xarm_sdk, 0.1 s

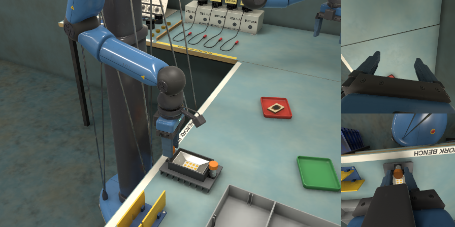R 221 -221 69, 0 0 -100, -20 98 0, 34. L 457 548 204, 4 2 -100, 96 -28 4, 94. Base. Camera 634 -848 712, -45 69 -57, 83 55 0
right.set_servo_cartesian([220.8, -220.8, 68.8, -180.0, 0.0, -168.6])
right.set_gripper_position(310)
left.set_servo_cartesian([456.6, 547.7, 203.8, 177.9, -2.0, 73.8])
left.set_gripper_position(850)
base.move(0.0, 0.0, 0.0)

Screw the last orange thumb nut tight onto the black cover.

right.set_servo_cartesian([220.9, -220.8, 68.9, -180.0, -0.1, -157.1])
base.move(-0.1, 0.1, 0.0)
